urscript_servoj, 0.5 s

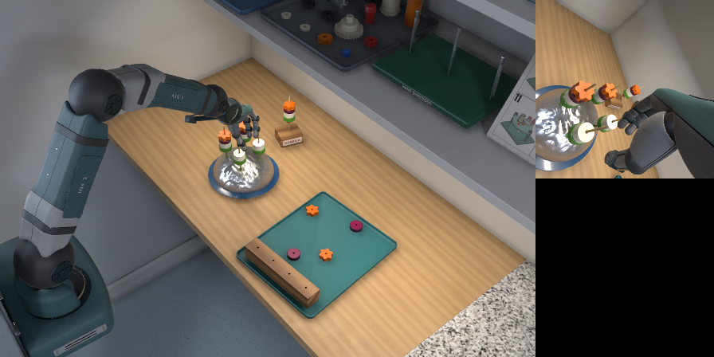R joints -18 30 99 11 -22, 654 189 188, 15 -18 -97, 82 57 2, 37, tips 15 21 124, 21 72 126, 4 73 125. Torso joints 676. Camera -37 -920 1316, 40 59 -70, 82 -57 -1
servoj([-0.3057, 0.5207, 1.7297, 0.1879, -0.3771])
rq_move(156)
set_thumb([0.015, 0.021, 0.124])
set_index([0.021, 0.072, 0.126])
set_middle([0.004, 0.073, 0.125])
set_torso([0.676])

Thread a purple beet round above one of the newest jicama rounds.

servoj([-0.1228, 0.6870, 1.6062, 0.1588, -0.1875])
set_thumb([0.015, 0.020, 0.125])
set_index([0.021, 0.073, 0.126])
